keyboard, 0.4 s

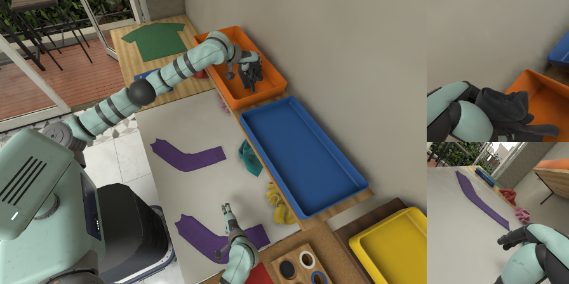R 59 859 141, -12 96 25, -11 -26 96, 81, tips 12 -11 103, 18 88 105, 3 89 105. L 151 506 600, 29 94 18, -87 34 -36, 15, tips 13 -25 105, 18 -52 106, 4 -53 106. Base. Camera 1696, 1 86 51, 100 -1 0

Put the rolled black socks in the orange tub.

R> x1 L> a4 f9 s2 j2 x14
